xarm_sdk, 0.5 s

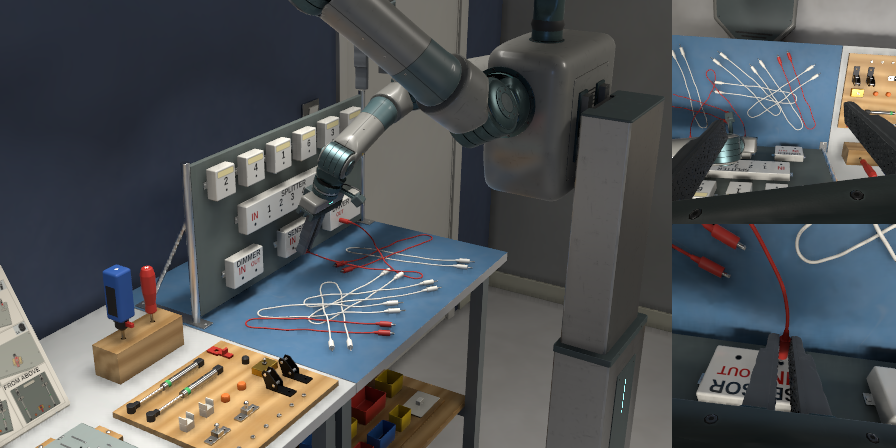R 606 84 979, 37 2 -93, -3 100 0, 11. L 327 213 1469, 0 0 -100, -23 97 0, 128. Base. Camera -655 1761 1909, 53 -76 -38, -82 -57 -1
right.set_servo_cartesian([605.9, 84.2, 978.8, 179.7, 21.7, -178.4])
right.set_gripper_position(75)
left.set_servo_cartesian([327.1, 212.6, 1469.4, 179.9, 0.0, -166.5])
left.set_gripper_position(850)
base.move(0.0, 0.0, 0.0)

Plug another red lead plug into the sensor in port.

right.set_servo_cartesian([630.1, 84.2, 981.0, 179.7, 21.7, -178.4])
right.set_gripper_position(2)
left.set_servo_cartesian([326.7, 212.7, 1469.4, 179.8, 0.0, -166.5])
base.move(-0.1, 0.0, 0.0)
